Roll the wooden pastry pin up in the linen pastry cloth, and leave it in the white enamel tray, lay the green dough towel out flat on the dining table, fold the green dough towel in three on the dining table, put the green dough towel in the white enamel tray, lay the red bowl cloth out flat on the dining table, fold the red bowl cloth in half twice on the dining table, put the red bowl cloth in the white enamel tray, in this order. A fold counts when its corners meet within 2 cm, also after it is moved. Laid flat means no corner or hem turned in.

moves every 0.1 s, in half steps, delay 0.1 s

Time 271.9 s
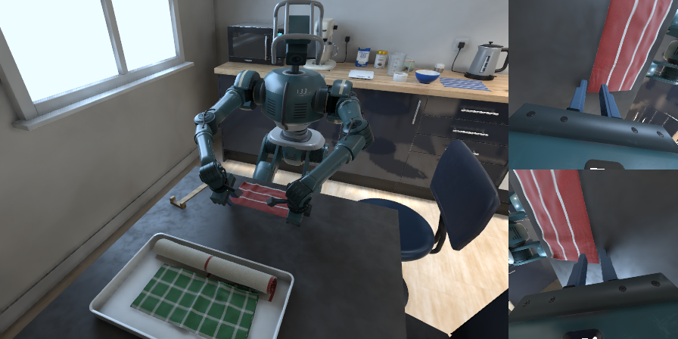C532 R478671469527586543468550420024e449614519 L536672445511586550533450580024e583600465

R490492476497500501500 L491494479497500501500
R486484470495500502500 L488484471495500502500
R487464473488500505500 L490462472488500505500
R492442480480500508500 L492442480480500508500e530440498
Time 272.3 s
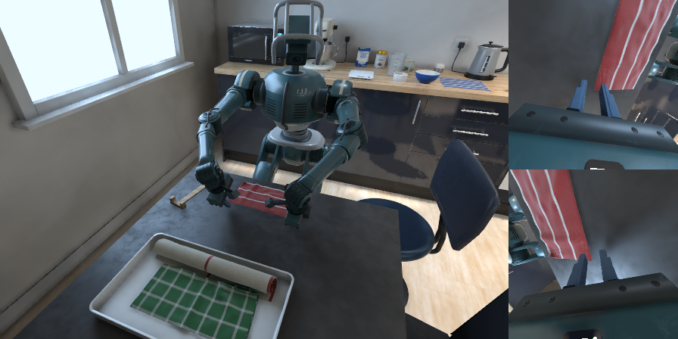C532 R475669464526587541467548419024e455612516 L534670440510587548533452581024e579601466

R498424490474500511500 L498424492474500511500
R501420498474500511500 L500420500474500511500
R501438503479500509500 L501438503479500509500
R501460503486500504500 L499460502486500506500
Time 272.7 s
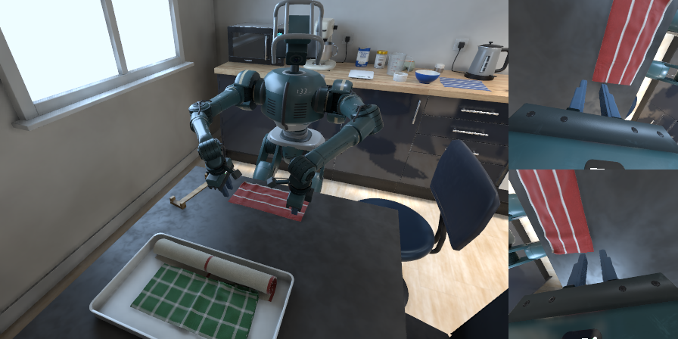C532 R475653462519595525464530412024e445604520 L533655438503595532536469588024e588587466

R500484500495500502500 L500482500
R501494498
hold
hold
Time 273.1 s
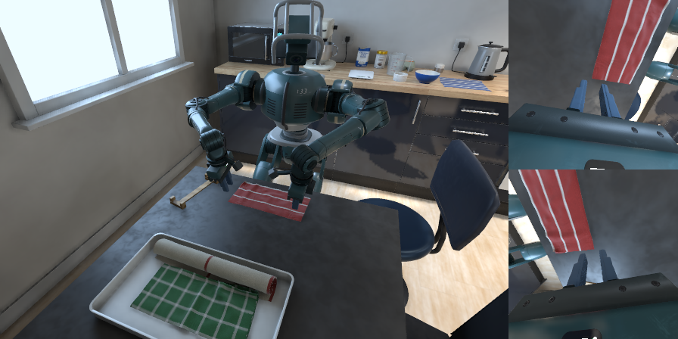C532 R475650462517596521464526410024e442601522 L533651439502596527536474589024e592583466

L499500502500500500500
hold
R504502502499504502524 L497502501499502502524
R511504506498510504500 L495504504501510503500
R521508511496522507500 L489506512502522505500
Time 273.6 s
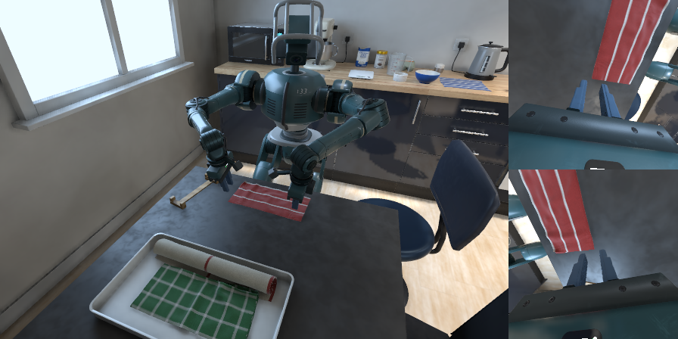C532 R475650462517596520463526411028e441601522 L533651439501596527537474589025e593583466

R534510518493536512500 L479508518501536507500
R547512523491548518500e480490516 L473512526502548508500
R556514527488556518500 L468514531503556511500
R557516528487560516500 L468516531505558512500
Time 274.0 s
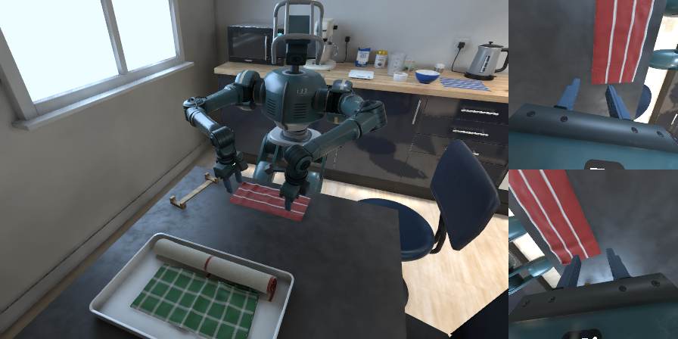C532 R482652466513598512441518421048e438601524 L529653442503596528558476578048e590584466

R557516528486560513500 L468514531504558514500
R557516530484560512500 L468514531504558514500
R558516531484562509500 L468514531506558514500e472508501
R557516528481562506500 L468516531507558513500
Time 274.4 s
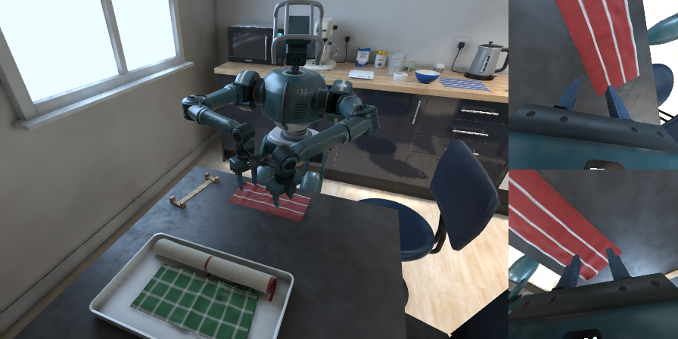C532 R494656472504600498412503452048e437599525 L523656449506596529587480546048e585588466

R561518530481560506500 L464516533507558513500
R563518531482556508500 L463514535506558510500
R565518530482554508500 L464514533505556507500
R563518531481550510500 L464512533504552505500
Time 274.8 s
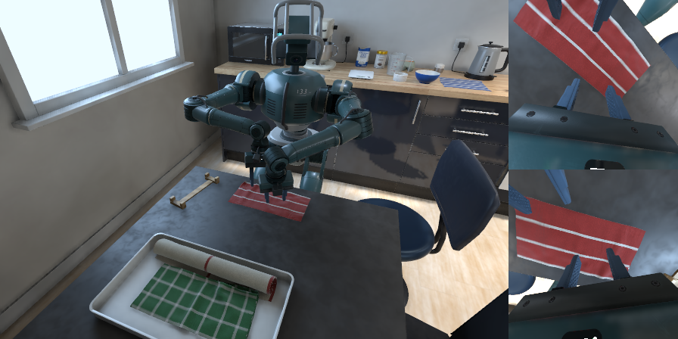C532 R505659478500598482400499497048e440600523 L517660455506595531600492503048e581591466

R561518530481546510500 L466510530506546501500
R550514525483534511500 L471508525506536497500
R533510515489524512500 L482508517505524491500
R514506508494512511500 L493504510502512492500
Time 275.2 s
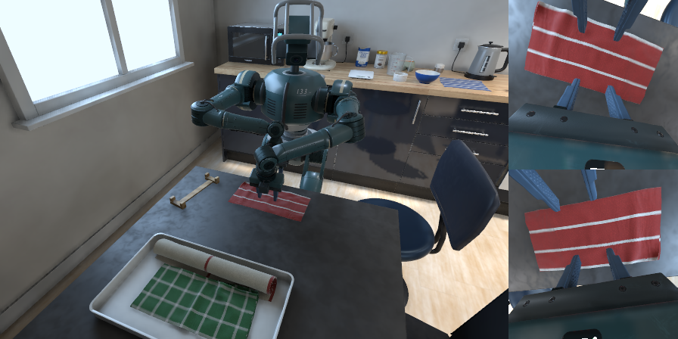C532 R516662483495596471405504531048e448603518 L511662460507595531595503469048e575595467

R505502503499504506500
hold
hold
hold
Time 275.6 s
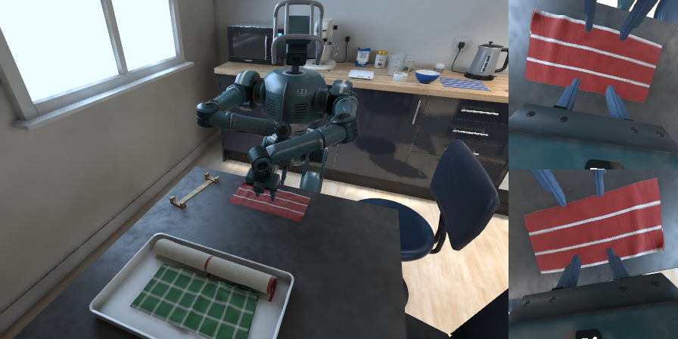C532 R519663485487594468408501538048e452603516 L509662462513594532592500461048e572595467

R497508501 L500510500
R497518501 L498522499
R497530501 L498538499
R497538501 L497544501
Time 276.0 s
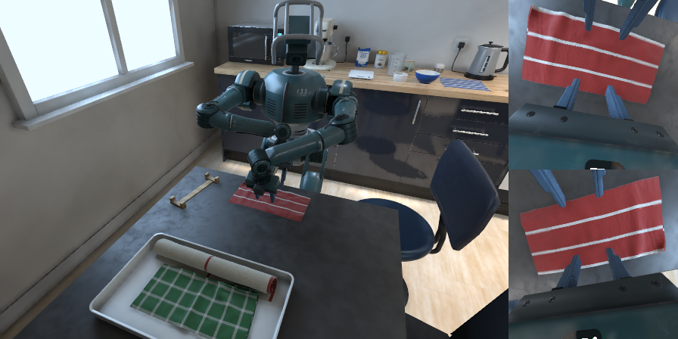C532 R518665485487594469408500538048e452604516 L509665462513594532592500462048e571596468

R496540503 L499544502
R497536501 L500538500
R500528500 L500528500
R500518500 L500518500
